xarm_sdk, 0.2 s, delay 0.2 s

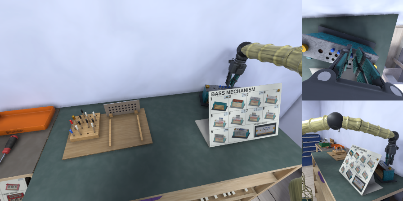R 906 -621 140, -3 5 -100, -23 -97 -4, 15. Base. Head -5 41. Camera 135 -9 694, 75 -7 -65, -9 -100 0
arm.set_servo_cartesian([905.8, -621.0, 140.0, -177.8, 2.0, -13.2])
arm.set_gripper_position(115)
base.move(0.0, 0.0, 0.0)
head.move(-5.2, 40.8)

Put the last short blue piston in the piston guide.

arm.set_servo_cartesian([894.5, -574.7, 160.0, -178.0, 2.0, -12.4])
